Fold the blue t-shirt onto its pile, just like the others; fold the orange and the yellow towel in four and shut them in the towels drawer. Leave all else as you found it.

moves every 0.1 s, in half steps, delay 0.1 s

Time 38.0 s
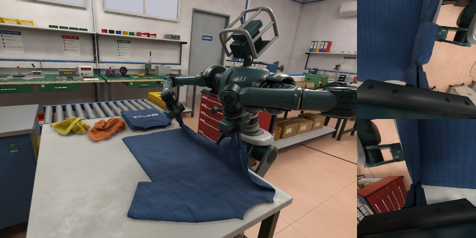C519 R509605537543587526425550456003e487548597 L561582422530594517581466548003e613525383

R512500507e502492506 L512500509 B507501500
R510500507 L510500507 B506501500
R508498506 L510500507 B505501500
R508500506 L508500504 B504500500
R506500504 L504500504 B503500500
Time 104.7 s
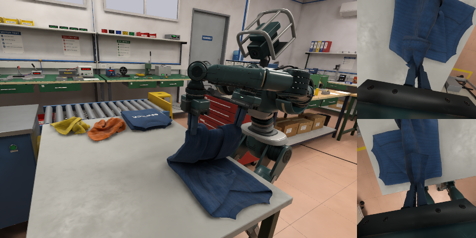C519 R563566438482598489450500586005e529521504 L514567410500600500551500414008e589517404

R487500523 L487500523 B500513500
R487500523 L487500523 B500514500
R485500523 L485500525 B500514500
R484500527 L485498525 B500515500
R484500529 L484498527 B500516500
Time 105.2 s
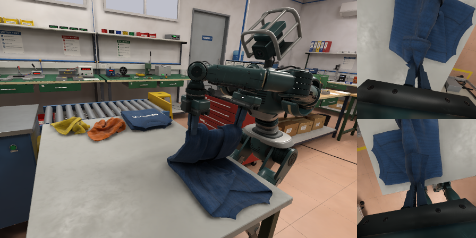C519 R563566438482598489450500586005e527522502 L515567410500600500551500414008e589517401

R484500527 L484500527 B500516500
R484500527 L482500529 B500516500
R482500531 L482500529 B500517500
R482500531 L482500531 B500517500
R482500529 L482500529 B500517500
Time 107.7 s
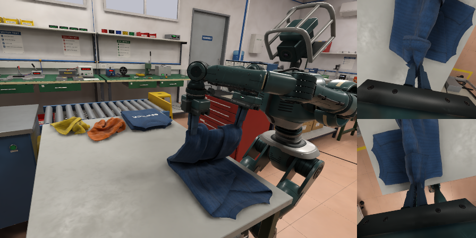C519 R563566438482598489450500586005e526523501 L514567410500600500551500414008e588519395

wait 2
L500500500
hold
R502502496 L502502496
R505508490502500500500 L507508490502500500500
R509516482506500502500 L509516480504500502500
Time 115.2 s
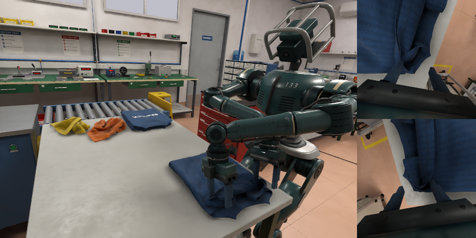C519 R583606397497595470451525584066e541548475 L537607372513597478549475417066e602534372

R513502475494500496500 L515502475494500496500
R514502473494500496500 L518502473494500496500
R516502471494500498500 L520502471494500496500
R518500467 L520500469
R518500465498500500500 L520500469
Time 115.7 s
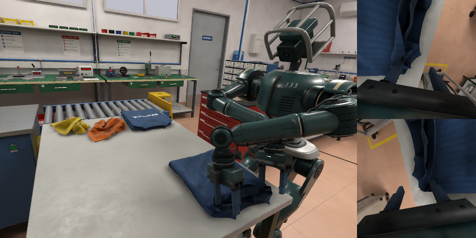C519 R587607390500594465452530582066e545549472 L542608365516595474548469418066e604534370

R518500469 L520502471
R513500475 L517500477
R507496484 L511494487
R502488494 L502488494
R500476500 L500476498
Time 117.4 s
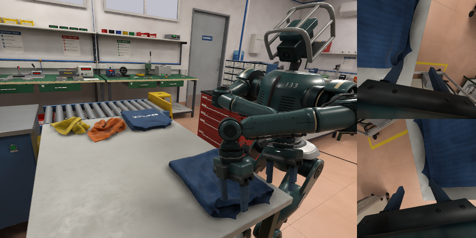C519 R589599385499594467451528583066e550545467 L544600361514596476549472417066e609529367

R478502543517500511500 L468504542520500509500
R479504545517500511500 L468506542520500509500
R477510547518500509500 L465510544518500509500
R477516547518500509500 L465514544516500509500
R484526537516500509500 L474526535514500509500
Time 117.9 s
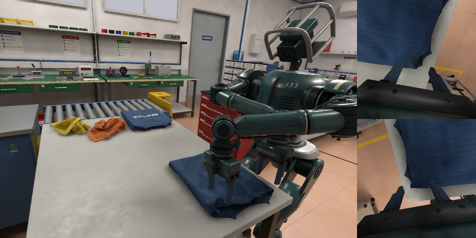C519 R583600398489598484449508586066e547542469 L535601373505600494550492414066e606533369

R493534524512500507500 L483534523512500507500
R499536512 L491534510
R500530504 L496528504502500502500
R500518500 L500518502
R502506500
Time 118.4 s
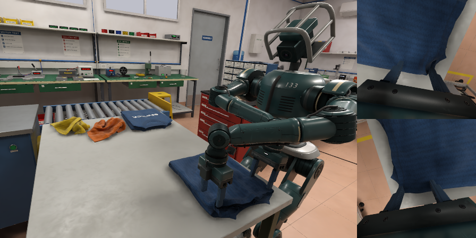C519 R581608403485598491449501586066e547545469 L532609378502600500550500414066e604538371

hold
hold
hold
R500502498 L500502498
R498506498 L500506500
R498510500 L500510500
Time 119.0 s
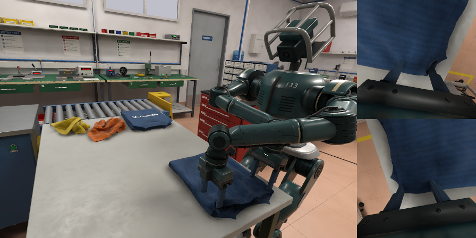C519 R581609403485599491449501586066e547545469 L532610378501600500551500414066e604539370

R498510500 L500510500
R498508500 L500508500
R500508500 L500508500
R500508500 L500508500
R498510498 L500510500
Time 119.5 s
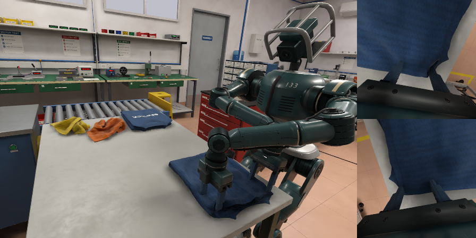C519 R581611403486599491449501586066e547546469 L532612378501600500551500414066e603540371

R498510498 L500510500
R498508500 L500510500
R500508500 L500508500
R498508500 L502508500
R498508500
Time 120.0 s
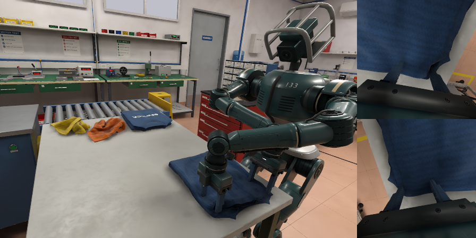C519 R580613402485599491449501586066e547547469 L532614378501600500551500414066e603541371

L500506500
L500508500
hold
R498508498 L502508500
hold
R498508500500500500500
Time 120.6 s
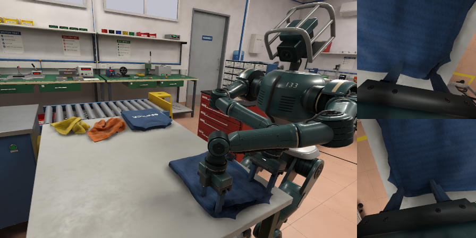C519 R580614402485599491449500586066e548548469 L532615378501600500551500414066e603542371

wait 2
R498508500500500500495 L500508500500500498495
R498508502 L500510502
R496508504500500500492 L500510504498500498492
R496508504 L500508504
R496508504500500500495 L500510502500500498495
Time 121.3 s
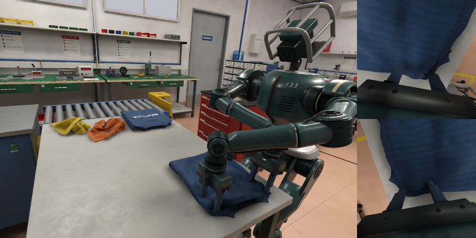C519 R580614403485598491450500586057e547548469 L531615378501600501551501414057e603542371

R496508504 L500510502
R496508504500500498495 L500510502498500498495
R496508504 L500510504498500498500
R496508504500500500494 L500510502498500498494
R496508506 L500510504
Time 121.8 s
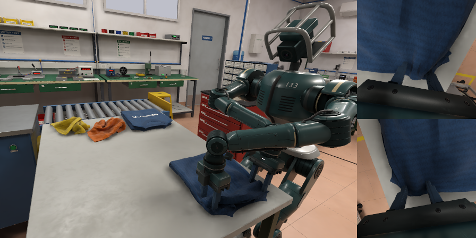C519 R580614404485599491449500586047e546548470 L531615379501600500551500414047e602542372

R496510506500500500495 L500510502500500498495
L500510504
R496508504500500500495 L500510504500500498494
R496508506 L500510504
R496510506500500498494 L500510502498500498495
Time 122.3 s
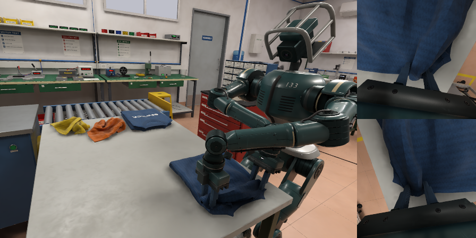C519 R579614405485598491449500586033e546547471 L530615381500600501550500414032e602542372

R496510506 L498510504
R496508506500500500494 L498510504500500498494
R496508506 L500512504
R496510506502500500494 L500512504500500498493
R496510506 L498510506
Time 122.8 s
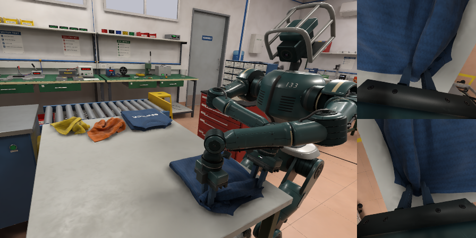C519 R578613406485598490449501586023e544547472 L530615381501600500551500414023e601542373

R496510506502500500493 L498510504500500498493
R496510506 L498510506
R496510506500500498492 L500512504500500500492
R496510508500500498493 L500510506500500500492
R498510506502500500494 L500510504500500500494
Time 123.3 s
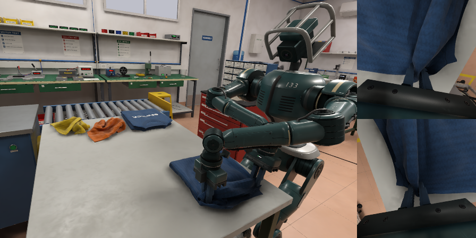C519 R578613407485598490449501586012e543547473 L529615382501600500550500414012e600542374

R498510504502500500494 L500512504500500498494
R498510504502500500494 L500510502502500498494
hold
hold
L500510500500500500500
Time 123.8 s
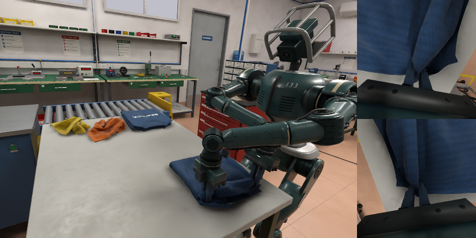C519 R577613407485598490449501586012e543547473 L529614383501600500550500414012e600542374

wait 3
R500504504 L500504502
R500496504 L500496502
R498486506502500498500 L498486504
R498476506 L498476506502498498500
R498470506502500500500 L496470506
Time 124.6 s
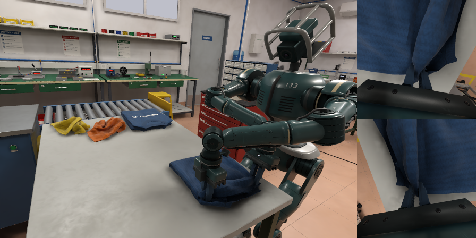C519 R577613408485598491449500586012e543546473 L529614383501600500550499414012e600541374

R496470506 L496468504
R496472508 L496470506
R495472510 L496470508
R493472510 L496472508
R493472512 L496472508
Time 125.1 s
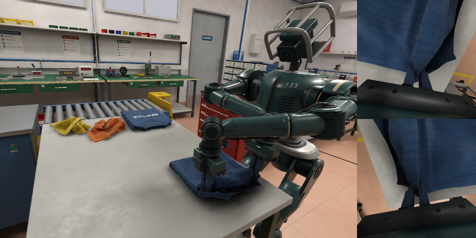C519 R576604410485599492449500586012e541542475 L528605385502600501551500414012e600537374

R493472512 L493472510
R493472512 L491472512
R493478510 L493478510
R496486508 L496486506
R498494504 L498494504
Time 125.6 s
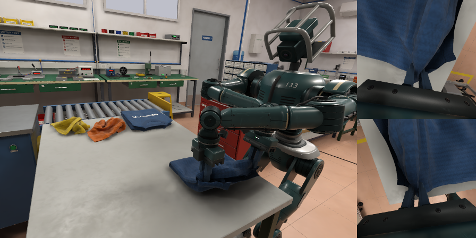C519 R574597413485599492449500586012e538538478 L526598387502600501551500414012e598534376

R500498502
L500500500
R500500500
hold
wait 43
R496486506 L496486506
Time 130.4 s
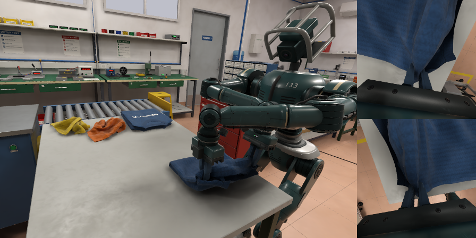C519 R574596413485599492449499586012e538538478 L526597388502600501551500414012e598534376

R491470514 L491470514
R487452523 L487450523500500502500
R484442529 L484440529
R482434529 L482434531
R482432527 L484434527
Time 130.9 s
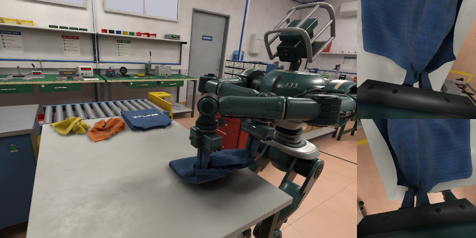C519 R571587418485599491449500586012e534533482 L523588392501600501551500414012e596529379

R485432523 L487432523
R487432521 L489430519
R489428519500502500500 L489428515
R489424517 L491424516
R489416515e505434522 L493416514
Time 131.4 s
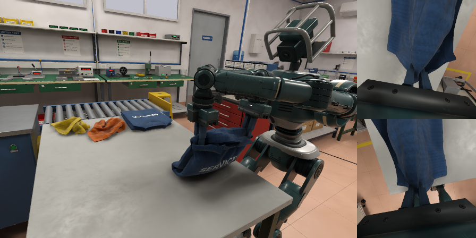C519 R567568424485599491449500586012e531523489 L520569398501600501551500414012e593521386

R491412514500500500500e509426525 L493412512
R493418512e512428527 L493416510
R491430512e513442525 L496430508
R487454515500494500500e503468524 L498454502498494500500
R487476519500486498500 L502476498500486500500
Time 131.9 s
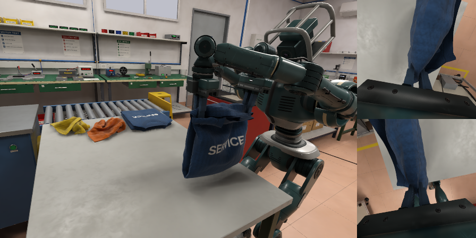C519 R566548428485598491449500586012e534506495 L518549401501600502551501414012e590511396

R483490525502478498500 L507492490500478498500
R478496529502472498500 L513496481502472498500
R476498533502468498500e482504543 L517498479502468498500
R474498531502466498500e485494549 L517498481502466498500
R472498528502466498500e486502543 L519498485502466498500
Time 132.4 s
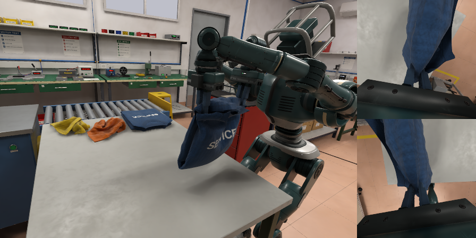C519 R560543435489599489433500574012e530507504 L521544398502600502567500426012e591510394

R472498526502466498500e484514537 L521498485502466498500
R471500524502466498500 L521498487502466500500
R471498522502468498500 L521496489502466500500
R471498520502468498500 L523496491502468498500
R469498520502466500500 L522498493502468498500
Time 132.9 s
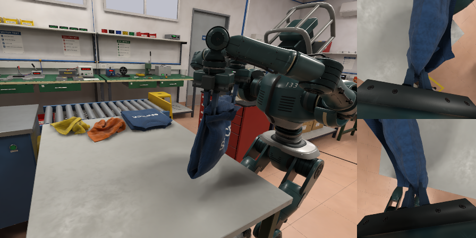C519 R553543442494599488414501550012e526510514 L526543395502600505587501450011e597509386

R467498518504466500500 L524498495502466498500
R467498516504466500500e497502526 L524498497504466500500e528490474
R467498514502466500500e500490528 L526498497504466500500
R467496514502466500500 L526496499502466500500
R465496512502466498500 L526496501502468498500
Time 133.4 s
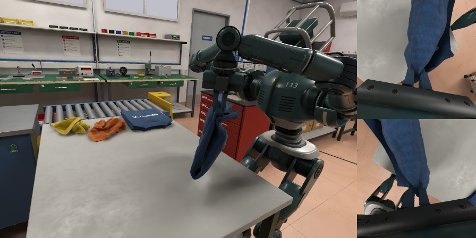C519 R544542447497599489402500522012e525511521 L532543393501600508598501478011e604507379

R465498508502466498500e499500514 L526498503504468498500
R466500506502466500500e503490512 L526498505504466500500
R466498506502466502500e502494508 L526496507502466500500
R464496504502468502500 L528496508502466500500
R464498502504468500500 L526498509502466500500
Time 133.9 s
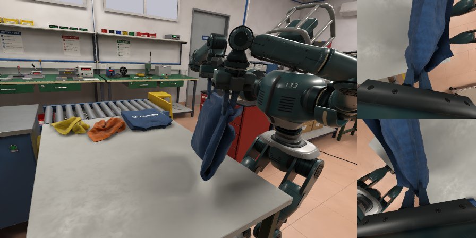C519 R536542449501600490400501495011e524511525 L539542394499599510600501505011e611506373

R468498500504466500500e500500494 L525498511502466500500
R468498498502466502500e504488498 L525498513504466500500
R466498498502466502500e504490496 L525496517504466500500
R468498496502466502500e503496490 L525498519502468500500
R468498492502466500500e503494486 L523498519502468500500
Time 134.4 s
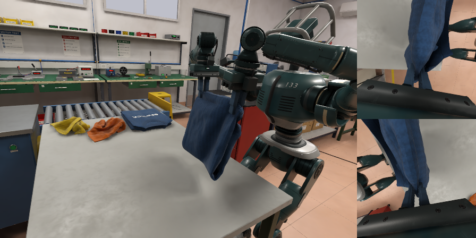C519 R526541449503600493406500466011e525510524 L546542398495599511594501535011e618504369

R471498490502466500500e507484486 L523496519502466500500
R471498490502466502500 L523496521504466502500
R471496488502466504500 L521496525502466502500
R473498486502466502500e505494476 L519496525502466500500
R473498486502466502500e509486478 L518498527502466500500
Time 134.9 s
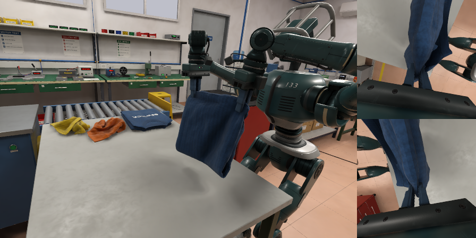C519 R518540447504600496421500439011e526509519 L552541403491599511580501561011e624502367

R475496485502466502500e509488476 L516498529502466502500
R477496485502466502500 L516498529502466502500
R477498483502466502500 L514496531502468502500
R479500481502466502500 L512498531502468502500
R481498481502466504500 L510498533502466502500
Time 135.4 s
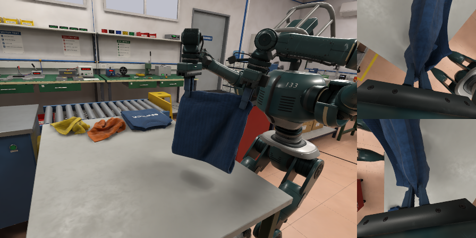C519 R511540442503600499445501416011e528507512 L556541412486599509555501583011e627498368

R481498479500468504500 L510496533502466502500
R483498479500468502500 L508496535502466502500
R485498479500466502500 L508498537502466502500e499472520
R487496477500466504500 L504498536502466502500e497470524
R489496475500466504500 L504496536502468502500e495472526
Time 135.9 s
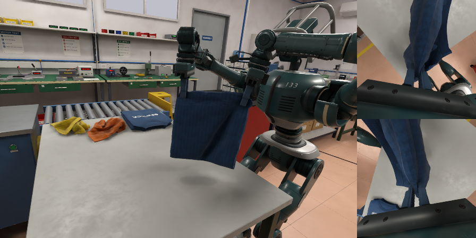C519 R506539437501600500469500405011e530508504 L559540420482598506531500595011e627493371

R491498475502466504500 L502496536502466502500
R493498476502466504500 L500498536500466502500
R495498476500466502500 L496498536500466502500
R495498478498466502500 L496496536500466502500
R497498476500466504500 L494496536500468502500
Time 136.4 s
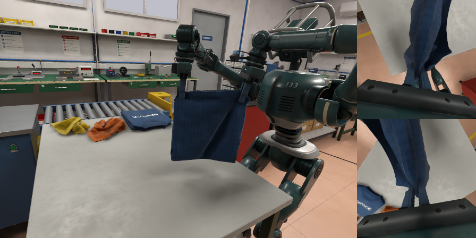C519 R504538430499600500502500400011e533508495 L559540431479598499498500600011e624485379

R499498476500468504500 L492498538500468502500
R503498476500468502500 L490498535500466502500
R503498478498466502500 L486496535500466502500
R505496478498466504500 L486496535500466504500
R507496478498468504500 L486498533500468504500
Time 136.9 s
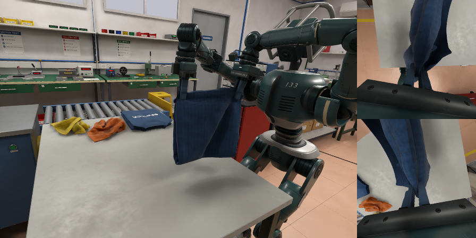C519 R504538424497600499532500405011e537508488 L556539441478597493468500595011e619479390

R507498482500472502500 L488498527500474502500
R505498486500480502500 L491498520500480500500
R502500492500490500500 L493498510
hold
R500500500
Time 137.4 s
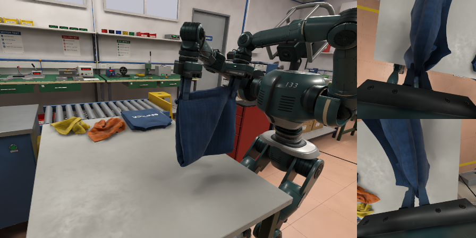C519 R506537419495600498550500414011e540508484 L553538447479597488450500587011e615477399

hold
hold
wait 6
B500499500
B500497500
B500495500
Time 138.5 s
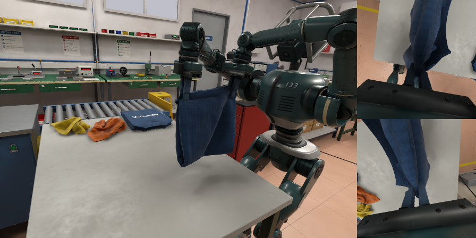C519 R506538420496600498550500414011e540508484 L553538447479597488450500587011e615477399

B500493500
B500490500
B500487500
L500500502500498500500 B500485500
B501482500
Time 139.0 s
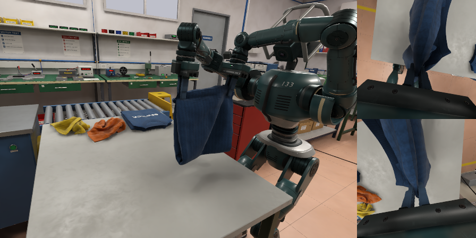C519 R503538424496600498550500414011e538508488 L550538451479597488450500587011e613477403

B501480500
L500498500 B500478500
B500476500
B500474500
B501472500
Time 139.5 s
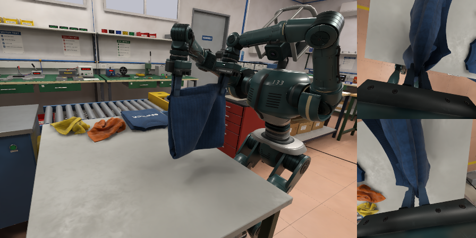C519 R497537434496600498550500414011e532508497 L544538461479597488450500587011e607477413

B501470500
B501469500
B500467500
B500466500
B501464500
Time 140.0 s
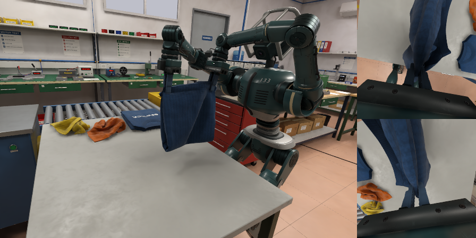C519 R489538447496600498550500414011e523508511 L536538474479597488450500587011e599477427

B501463500
B501462500
B500461500
B500461500
B501460500
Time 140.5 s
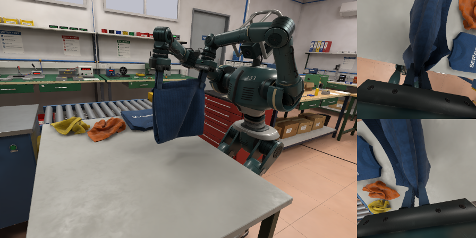C519 R479538464496600498550500414011e513508529 L526538491479597488450500587011e589477444

B501460500
L500500500 B501459500
B501460500
B501460500
B500460500
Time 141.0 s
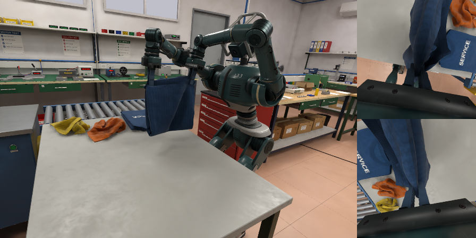C519 R466537485496600498550500414011e502508547 L514538512479597488450500587011e577477462

B500460500
B501461500
B501462500
B501463500
B500463500
